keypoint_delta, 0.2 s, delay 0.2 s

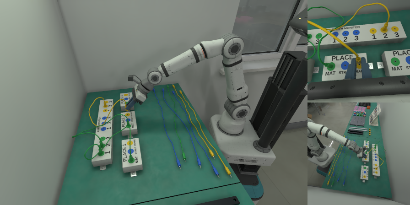R -146 529 698, -65 75 -12, -18 0 98, 11. Base. Camera 1424, -1 59 81, 100 1 0

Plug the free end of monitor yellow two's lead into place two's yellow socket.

R500515500498501511502501489
